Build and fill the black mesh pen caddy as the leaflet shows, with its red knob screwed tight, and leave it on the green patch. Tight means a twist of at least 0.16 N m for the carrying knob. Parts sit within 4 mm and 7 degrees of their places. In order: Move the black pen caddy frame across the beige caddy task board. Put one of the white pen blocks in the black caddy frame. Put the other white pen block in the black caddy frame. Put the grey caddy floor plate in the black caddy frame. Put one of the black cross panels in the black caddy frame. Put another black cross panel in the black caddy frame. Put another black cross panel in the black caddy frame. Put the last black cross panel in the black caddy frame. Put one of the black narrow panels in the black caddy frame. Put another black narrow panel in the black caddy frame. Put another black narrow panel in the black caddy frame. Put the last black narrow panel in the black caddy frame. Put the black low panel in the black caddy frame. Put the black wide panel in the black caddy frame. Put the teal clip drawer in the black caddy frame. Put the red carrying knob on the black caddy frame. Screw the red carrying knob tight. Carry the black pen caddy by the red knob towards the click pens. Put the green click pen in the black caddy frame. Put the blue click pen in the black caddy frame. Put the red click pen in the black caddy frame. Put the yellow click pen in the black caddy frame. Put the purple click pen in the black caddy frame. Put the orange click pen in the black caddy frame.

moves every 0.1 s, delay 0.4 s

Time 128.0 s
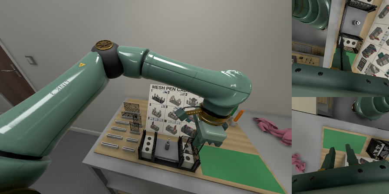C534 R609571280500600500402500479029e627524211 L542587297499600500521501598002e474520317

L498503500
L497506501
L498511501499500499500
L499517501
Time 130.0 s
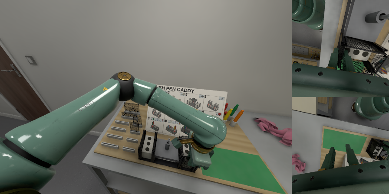C534 R609571280500600500402500479029e627524211 L544617296500600499521501598013e479539319

L500483500
L498468501
L491461506
L482464513
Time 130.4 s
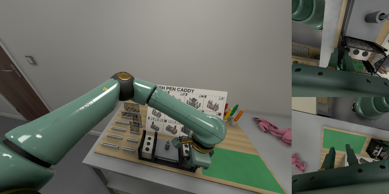C534 R609571280500600500402500479029e627524211 L544617296500600499521501598013e478539319

L470473522
L461483529499500500510
L456491532
L455496533
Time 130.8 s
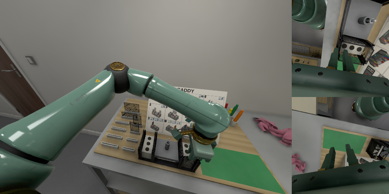C534 R609571280500600500402500479029e627524211 L541604298500600500521500598013e475532320

L455501533
L455504533
L456506533500499501500
L456507532
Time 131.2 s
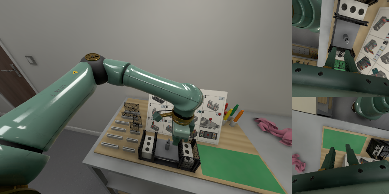C534 R609571280500600500402500479029e627524211 L523598312501600499521501598023e453528326

L456507532
L456507533
L456507533
L458507531
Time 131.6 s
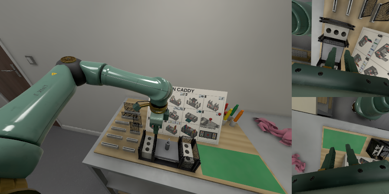C534 R609571280500600500402500479029e627524211 L507599324501600499520501598023e438530327

L467511524
L478513516501500501500
L489509508
L497503502
